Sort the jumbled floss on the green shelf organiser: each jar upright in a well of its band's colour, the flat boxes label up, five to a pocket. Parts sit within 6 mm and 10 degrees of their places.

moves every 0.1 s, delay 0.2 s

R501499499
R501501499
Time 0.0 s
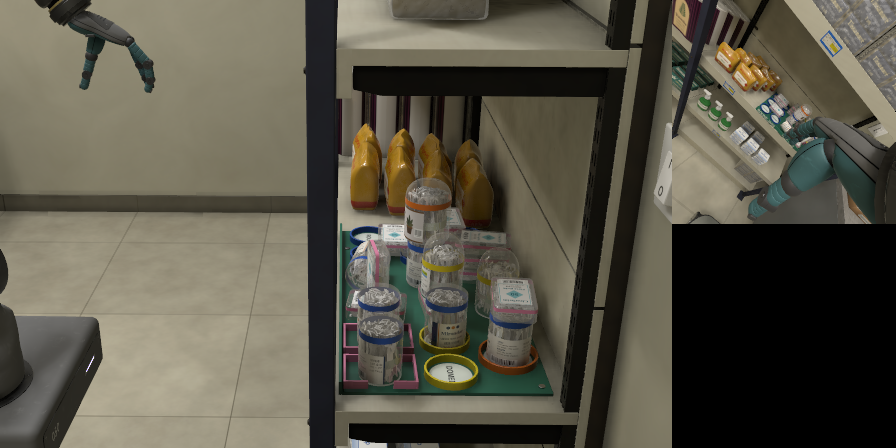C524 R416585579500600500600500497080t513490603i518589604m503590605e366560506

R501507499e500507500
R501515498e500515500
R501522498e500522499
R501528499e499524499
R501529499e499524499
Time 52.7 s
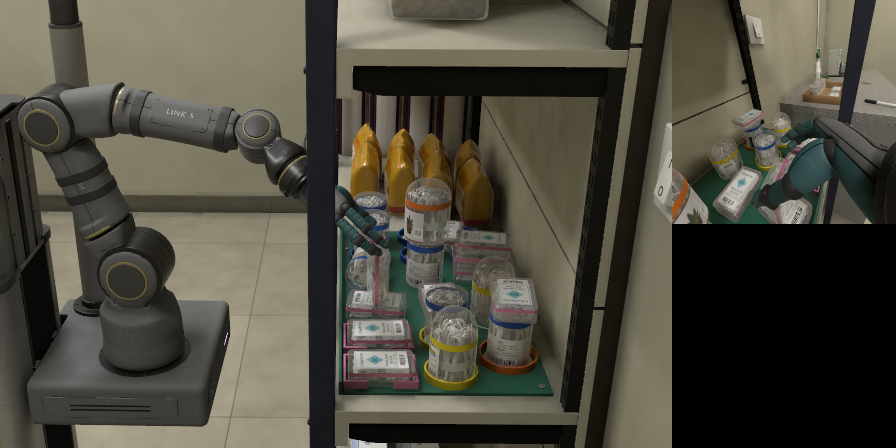C524 R513625529576564509512500401069t513498605i518580605m504580605e395594565

R501502499
R501511498
R502523498
R502531499
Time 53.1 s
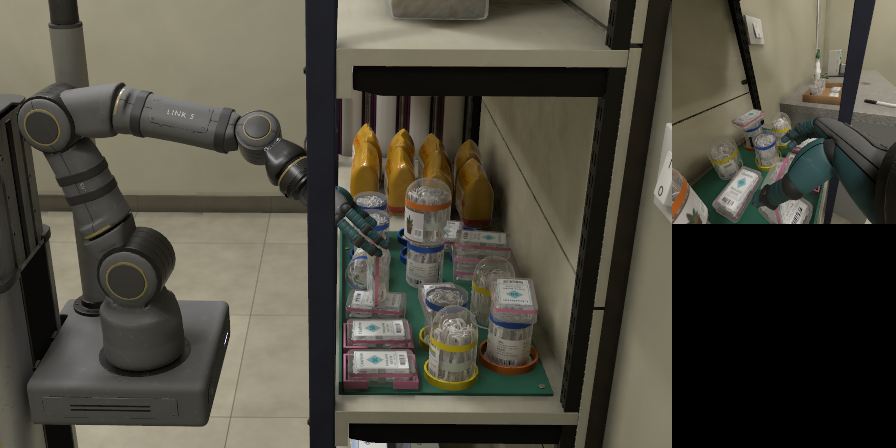C524 R513625529576564509511500401069t513498605i518580605m504580605e395594565

R501533500t500503500i500497500m500498500
R500531500t500508500i500492500m500492500
R500527500t500512500i500488500m500489500
R501520500t500503500i500498500m500499500
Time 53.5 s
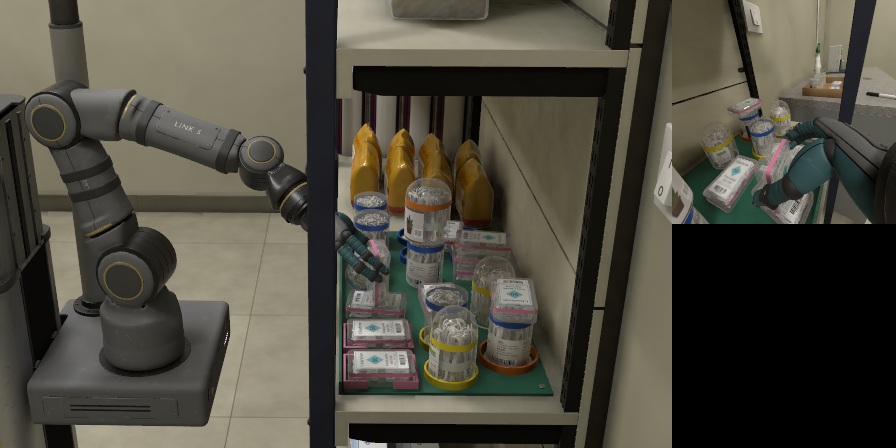C524 R513637529576564508511500401064t513501605i518577605m504578605e398593569

R501512499t500508500i500496500m500498500
R501506499t499499500i499500500m500496500
Rt500504500i500495500m500496500
Rt500509499i500493499m500496499
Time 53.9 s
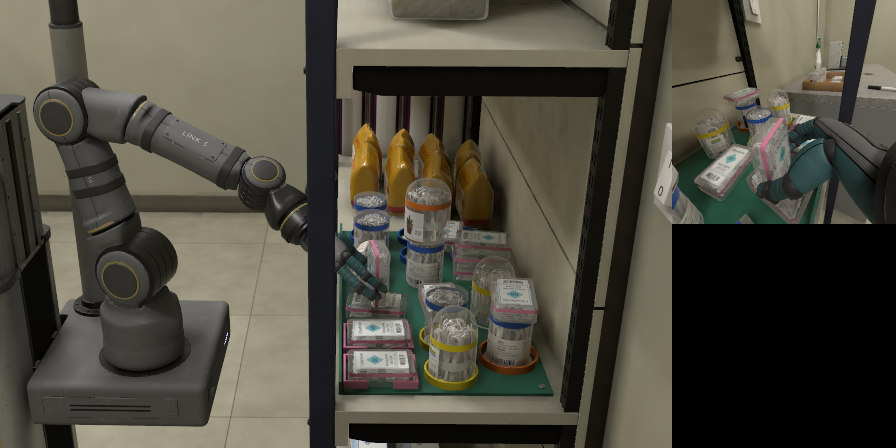C524 R513643529576564509511500401053t513507605i518572605m504573606e400593570

Rt500515499i500491499m500497499
R501495500
R501490499500500501500t500515499i499490500m500494500
R501487497500500505500
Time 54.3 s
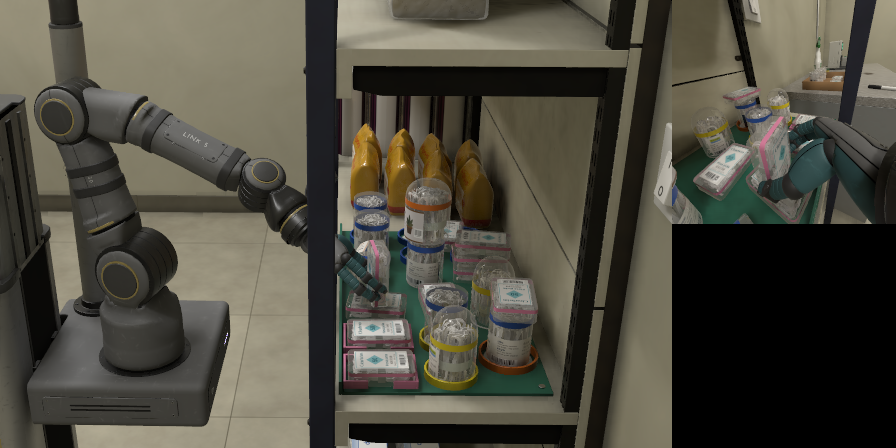C524 R513643529576564509511500401050t513508605i518570605m504571605e400593571

R501489495499501510500m500494499
R502492493499501515500t502515499i500490499
R502494492499501518500
R502496491499501521500
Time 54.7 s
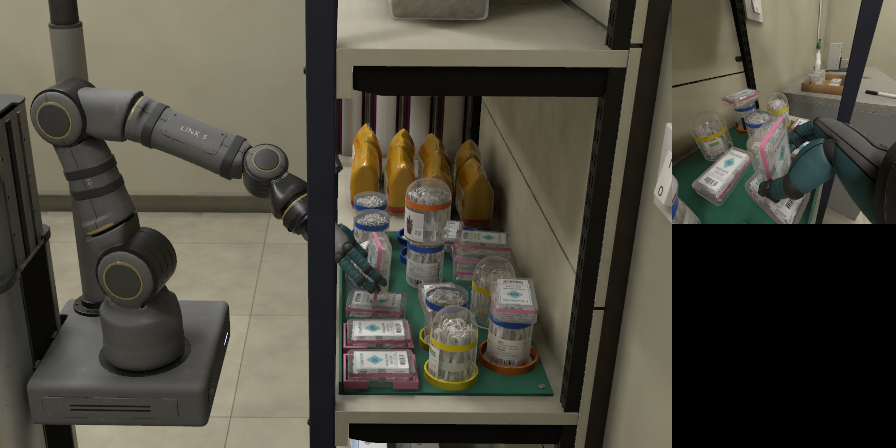C524 R513639528571570508511500401049t512508605i517570606m504570606e400593568

R502497490499501522500
R502498489499502523500
R502499488498502523500
R502499488498502523500
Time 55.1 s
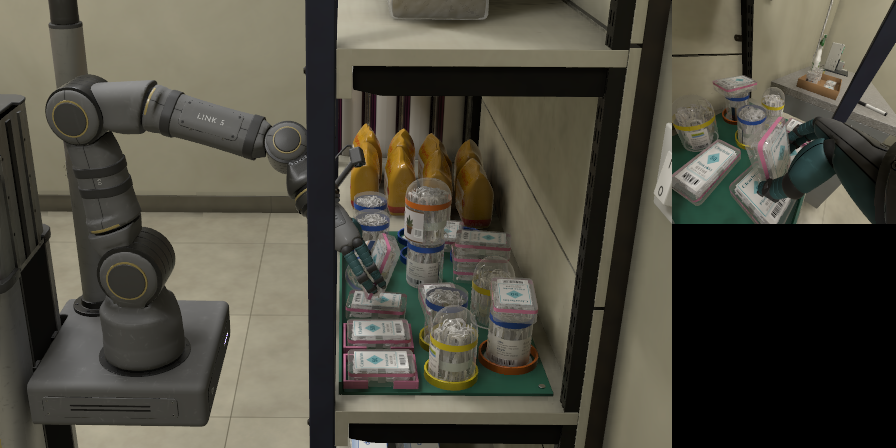C524 R512638524551586506509502400049t513508605i518569605m504570605e407591564

R502500488498501522500
R502500489499501522500
R502501488499501522500
R503501488499502523500
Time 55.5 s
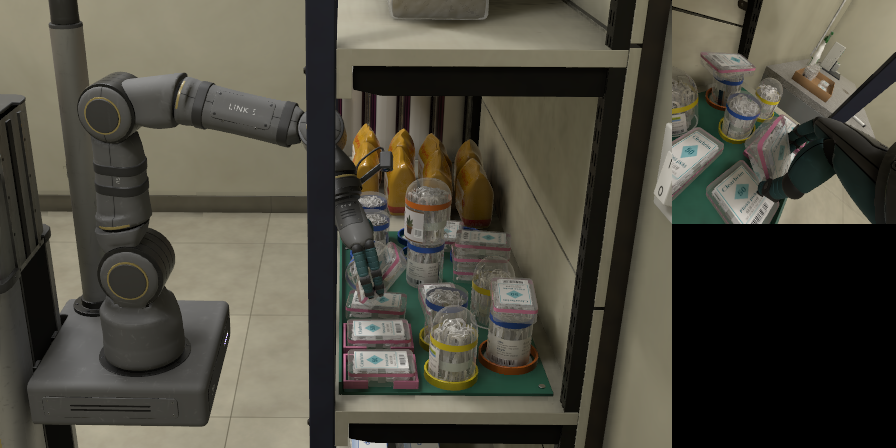C524 R512638520521598504506503400049t513508605i518569605m504570605e422589562

R503502488498502523500
R503503489498502522500t500515498i500491499
R502503489498501522500
R502504489499501522500
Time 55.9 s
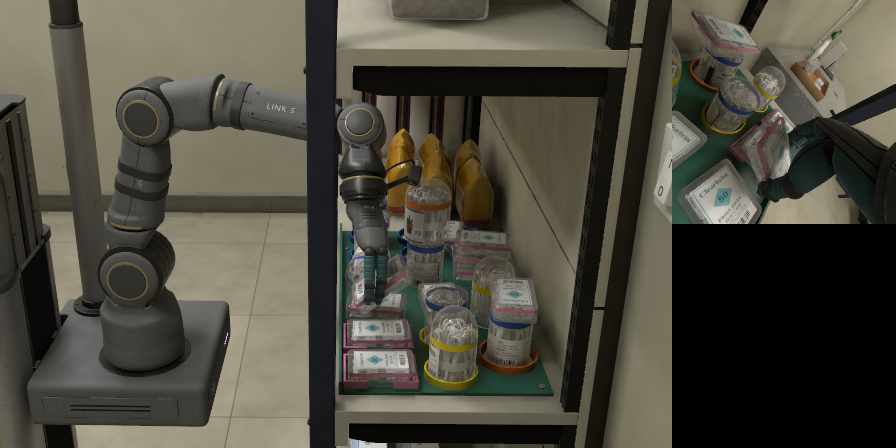C524 R512639515492600502503503400049t513508605i518569605m504570605e436591561

R502505490499501523500
R502507491498501523500
R502508492498502522500
R502509492498502521500
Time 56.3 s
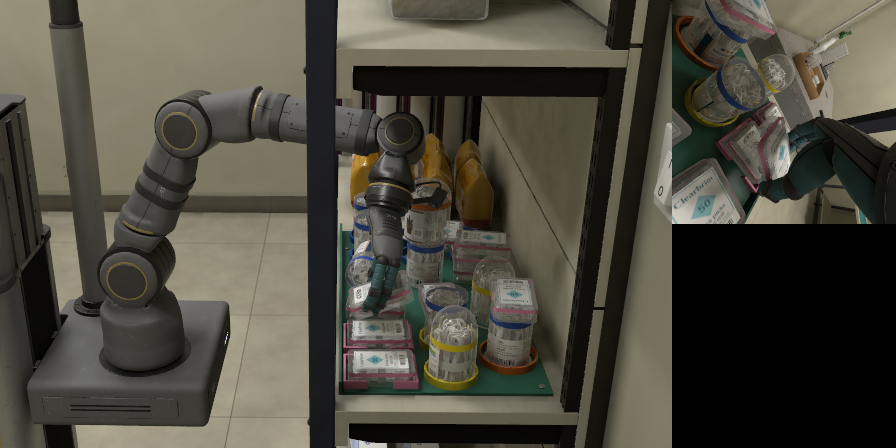C524 R511640512467594502501502400049t513508604i518569605m504570605e447595559

R501509492499501520500
R501509494499501517500
R501507495499501514500
R501505497
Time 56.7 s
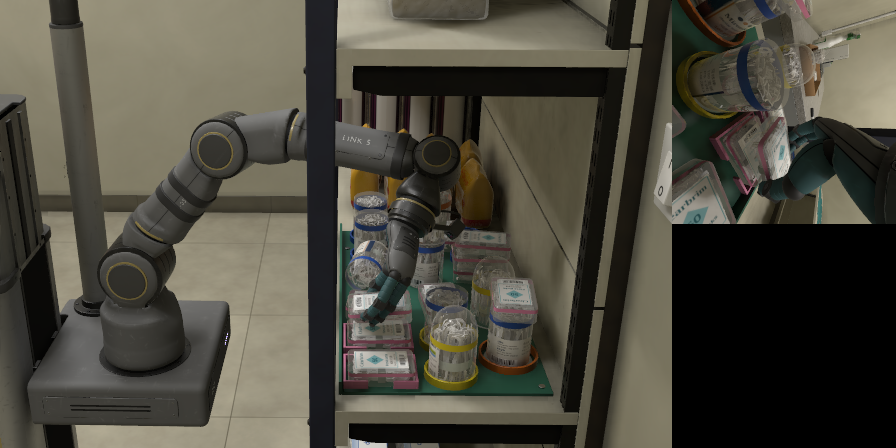C524 R511643509443582501499501400049t513508604i518569605m504570605e459602558

R500502498500500504500
hold
hold
hold
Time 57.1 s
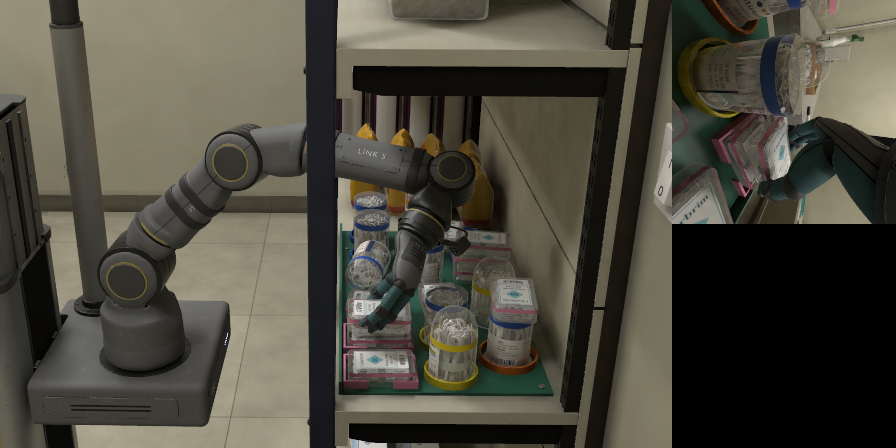C524 R511645508435576501498500400049t513508604i518569605m504570605e464606557

R500502501500500498500
R499504501500499496500
R499505501
R499504500t501511500i500493500m500497500
R500503500500500499500t500504500i500498500m500499500
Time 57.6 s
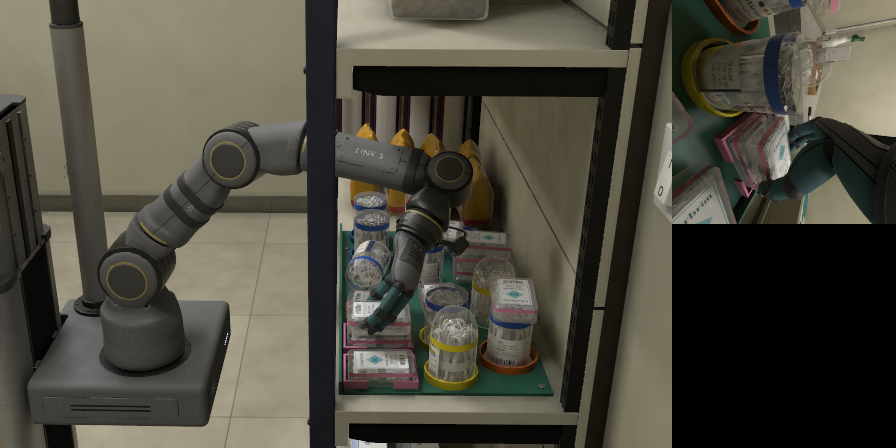C524 R511646509438578501499500400049t513508604i518569605m504570605e463605557

R500502500t500499500i500501500m500501500
Rt500499500i500501500m500501500
Rt500498500i500502500m500502500
R502498499t500498500i500502500m500503500
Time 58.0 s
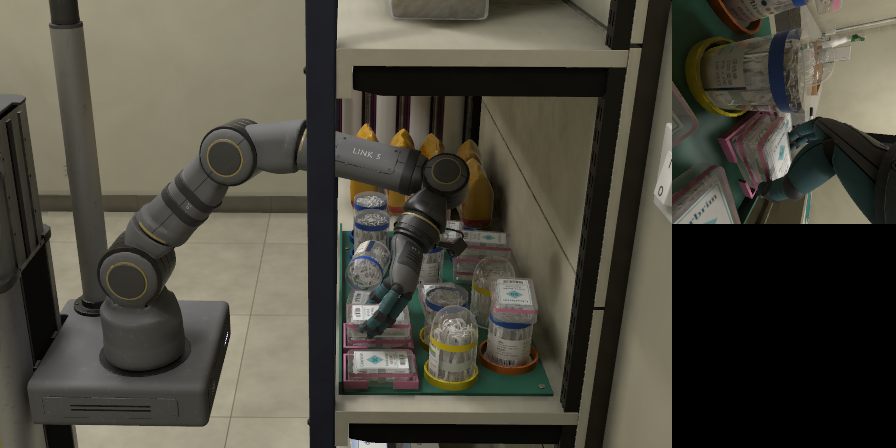C524 R511647509439579501499500400052t513506605i518571605m504571605e462605557

R504495500t500495500i500506500m500506500
R504489500499501495500t500493500i500508500m500508500
R501484500499502490500i500507500
R499480502498502484500
R497480506498502480500
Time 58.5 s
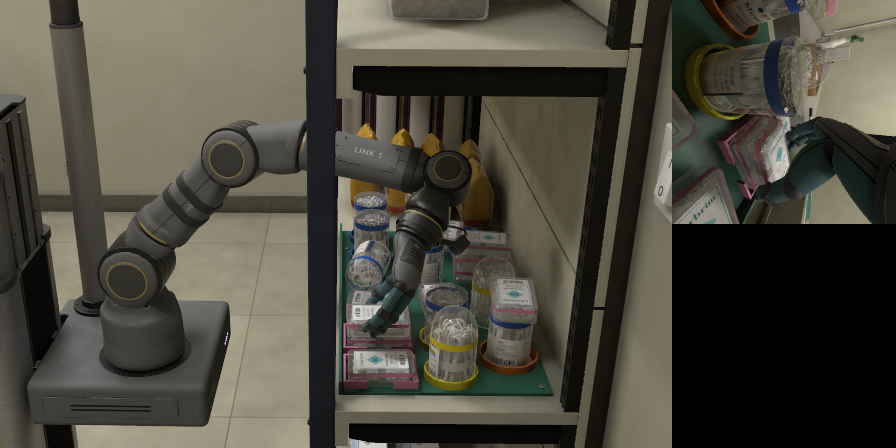C524 R512645509441581501498499400064t513501605i518578606m504578605e462604557

R497483511498502478500
R496487514499502477500t500502500i500498500m500498500
R496491517499502478500t500504500m500499500
R495493519499502477500t500502500i500499500m500498500
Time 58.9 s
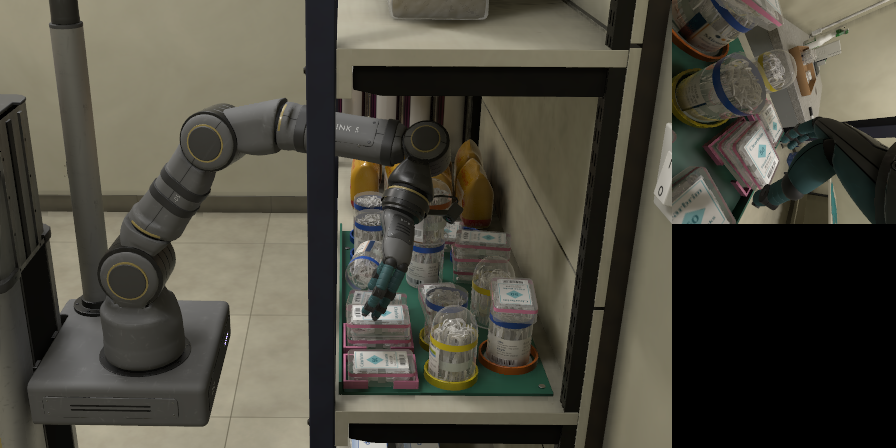C524 R512638511463593499495497400069t513498605i518580606m504580605e451597560

R495496521499503477500t500504500i500498500
R495499521499503477500t500499500i500500499
R496502521499503478500i500500499
R496504521498502478500i500501500
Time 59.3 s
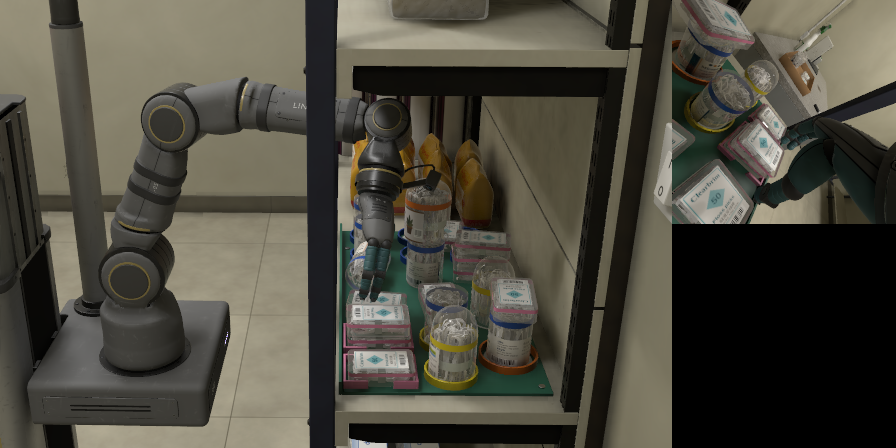C524 R511637518488599498492497400064t513501605i518578606m504578605e439592561

R496506520498502478500
R495509517499502478500
R496512513499502478500
R496514510499502478500
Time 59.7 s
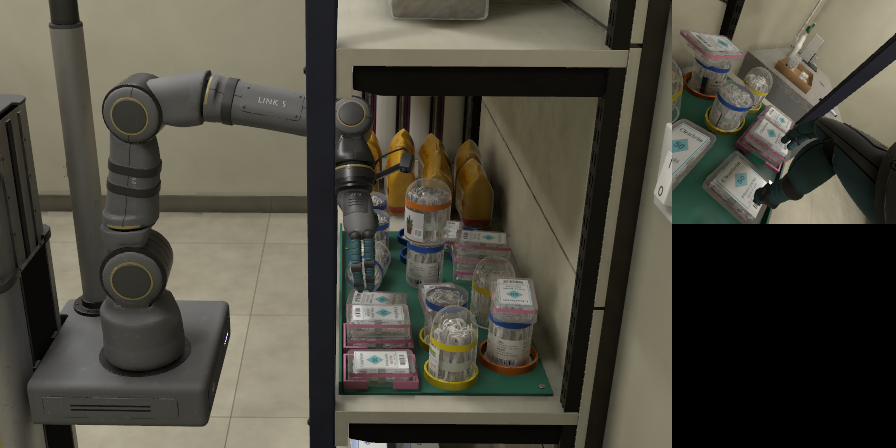C524 R510638525516599495488497401065t513500605i518578605m504578605e425589562

R497515506499502481500
R498514503500502484500
R499510501500501490500
hold
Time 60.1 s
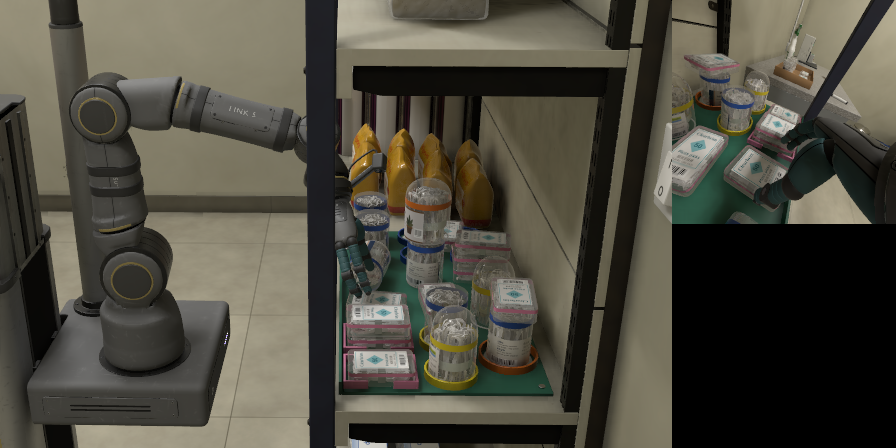C524 R510643530544589493485499401065t513500605i518578605m504578605e413590562

hold
hold
R502506498
R503512498500501501500t500502500i500497500m500497500
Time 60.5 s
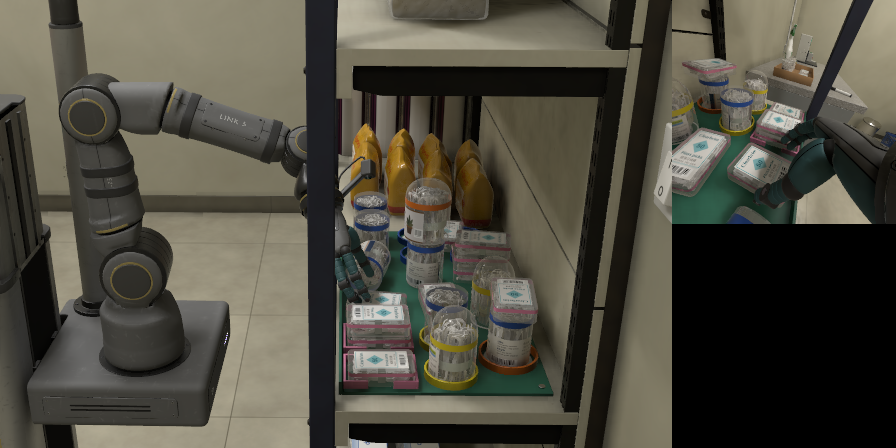C524 R510645530550586492485500401065t513500605i518578605m504578605e411590562

R502516498t500508500i500492500m500495500
R501516499t500510500i500494500m500495500
R500512499t500504500i500495500m500495500
R501508500t500504500i500496500m500495500
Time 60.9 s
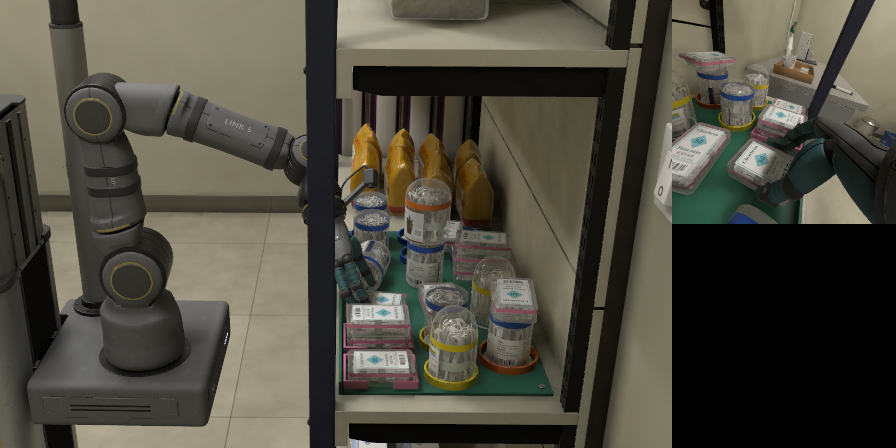C524 R510649529549587492484500401058t513504605i518574605m504575605e413590563

R501505500t499500500i500499500m499500500
R501502500t500506500i500497500m500499500
R500494499t500511500i500494500m500498500
R500485499t501515499i500492500m500496500
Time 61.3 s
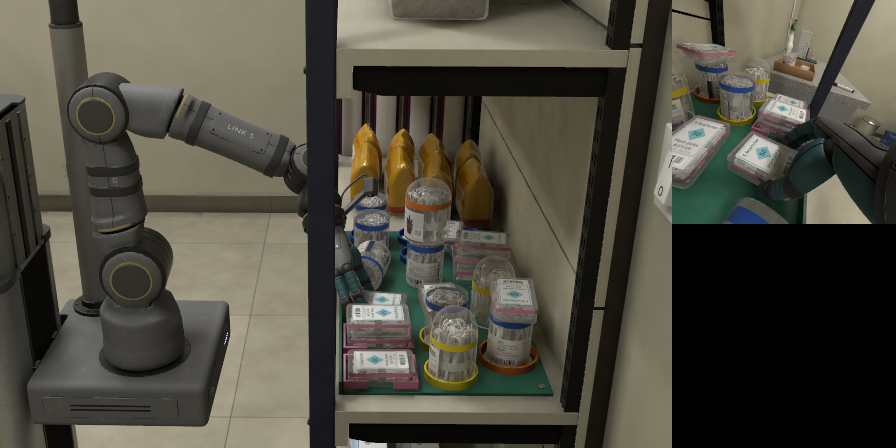C524 R510652530549587492484500401052t513507605i518571605m503572605e414589563

R500474498500498500500t501513499
R500467496500496500500t501513498i499490499m500494499
R500466486500495500500
R500471476500494500500
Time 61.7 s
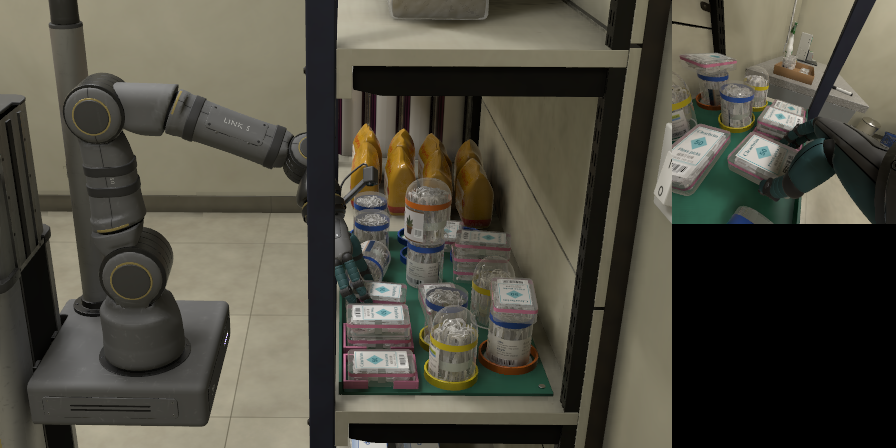C524 R510644529549587493486500401049t513509605i518571606m503572606e411590563

R500481465500494500500
R500491459500494500500
R500502458500494500500
R500507463500495500500
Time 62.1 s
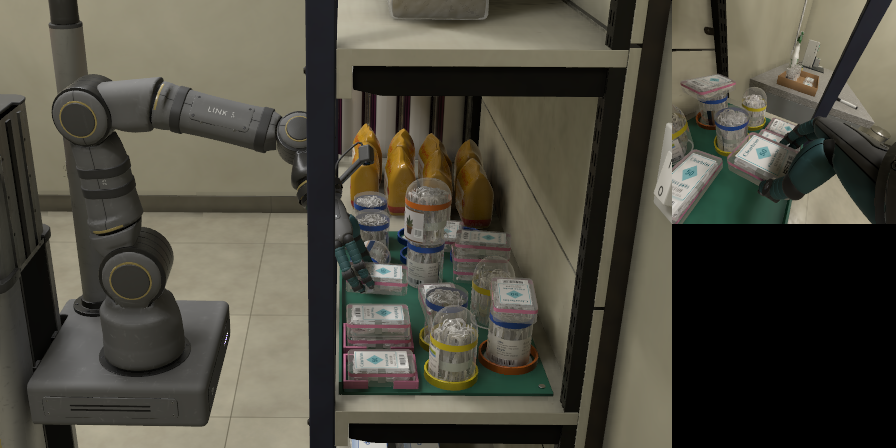C524 R510636518549587497493500400049t513508604i517570605m503571605e409590562

R500507476
hold
hold
hold
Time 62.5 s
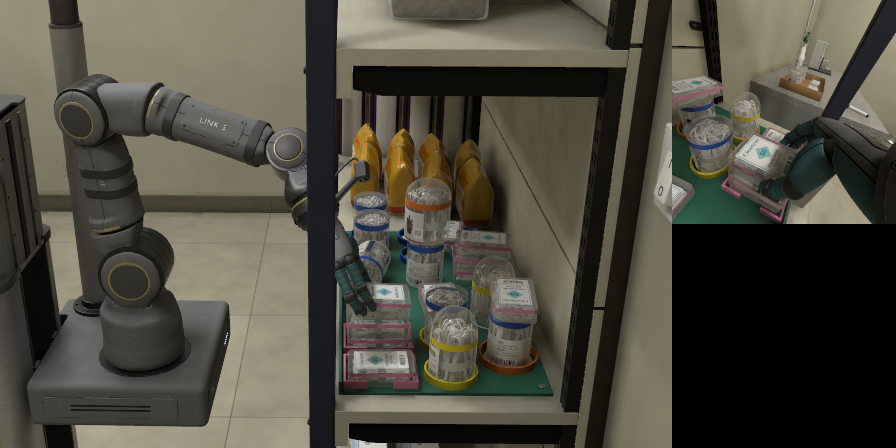C524 R509638509550587499498500400049t513508604i517570605m503571605e411590561

hold
hold
R501501500
hold
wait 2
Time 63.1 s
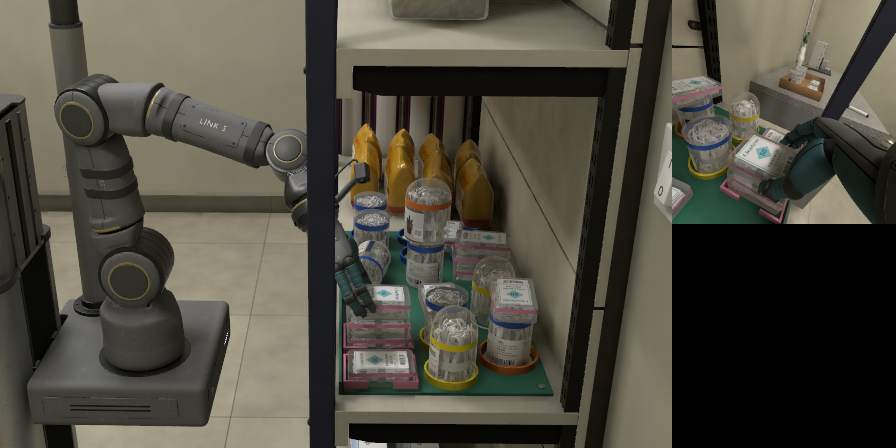C524 R509638509550587499498500400049t513508604i517570605m503571605e411590561

R500502500500500498500
R501503501500500497500
R500505500
R501505500t500511500i500494500m500497500
R500504499t500504500i500498500m500499500
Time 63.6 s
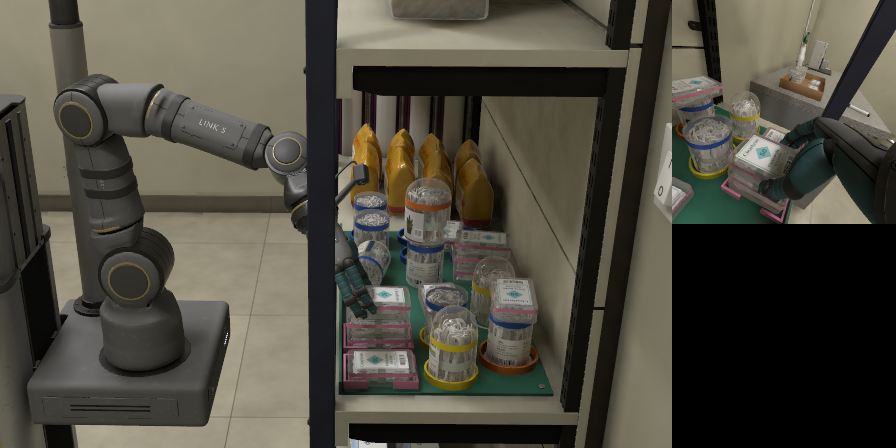C524 R509639509551586499498500400049t513508604i517570605m503571605e410590561

Rt500499500i500501500m500501500
R500501500t500499500i500501500m500501500
Rt500498500i500502500m500502500
R501498500t500498500i500502500m500503500
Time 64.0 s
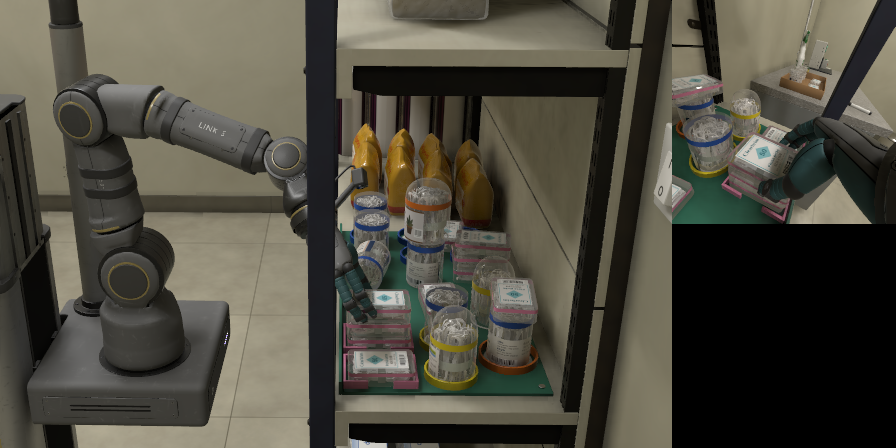C524 R509640509552585499498500400052t513507605i518571605m503572605e410590561

R502494499500499500500t500494500i500506500m500506500e499500496
R504489499499497502500t500492500i500508500m500507500
R508486498497494504500i500506500
R512485498495491506500
R515485498493489507500t500499500
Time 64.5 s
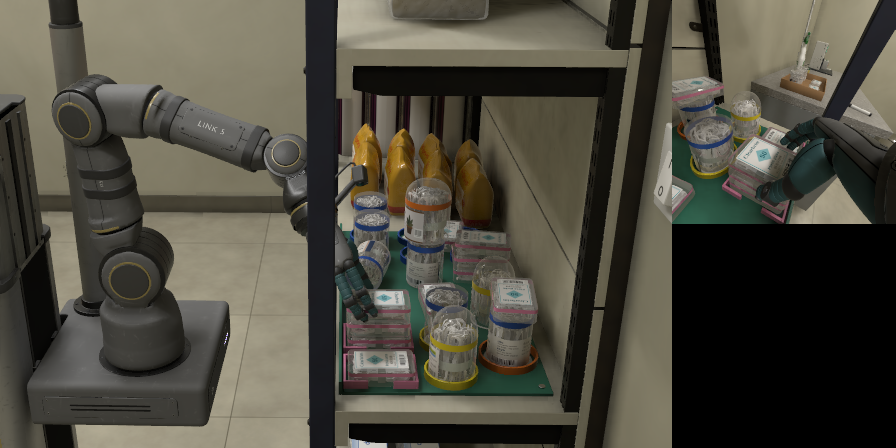C524 R510639509551586499499500400062t513502605i518577605m503577605e410590560

R517486498492487508500
R518487497491486509500
R520489497491484510500
R521491496491484511500
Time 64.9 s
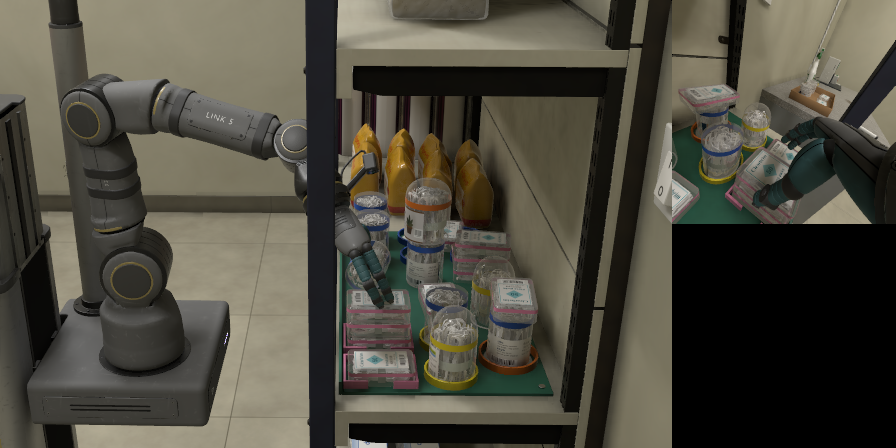C524 R515633508543590498515491401069t513498605i518580605m503580605e416589560

R522492496490483511500
R523493496490483511500
R523494497490483511500
R523495496490483511500
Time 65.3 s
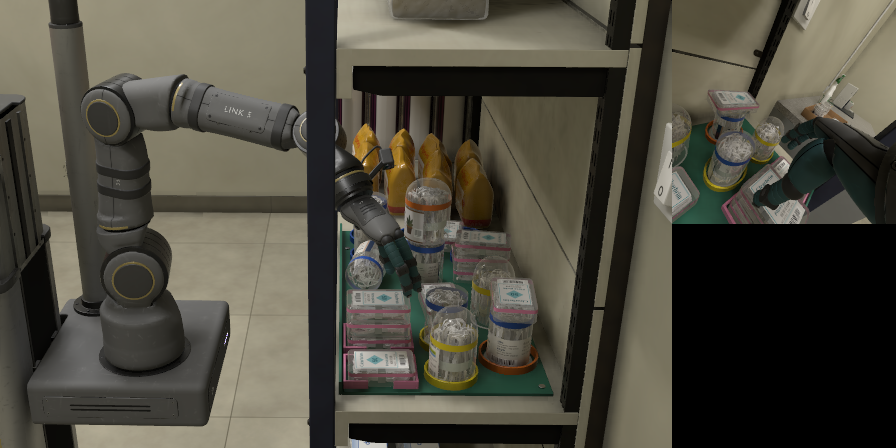C524 R521630507532595496533485407069t513498605i518580605m503580605e422589560

R523495496490483511500
R524495496490483511500
R524495496489483510500
R523496496489482510500
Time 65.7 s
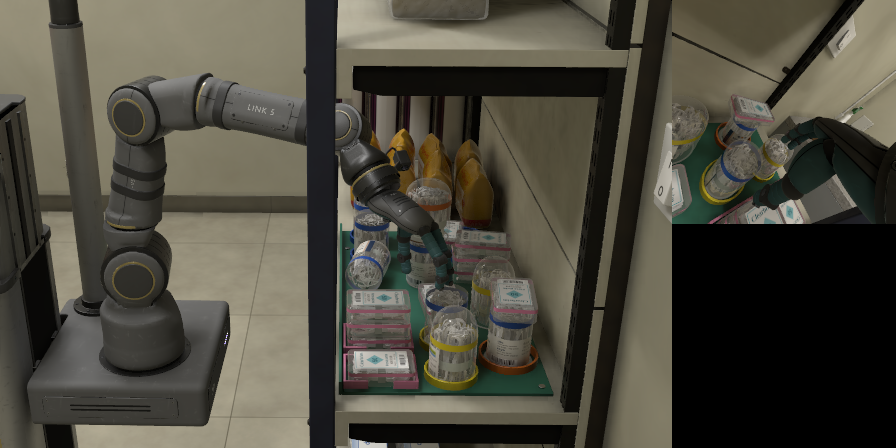C524 R529628505519598489555480419069t513498605i518580605m503580605e431590560

R523497497490482511500
R523497497490483511500
R523497497490483511500
R522497496490483511500
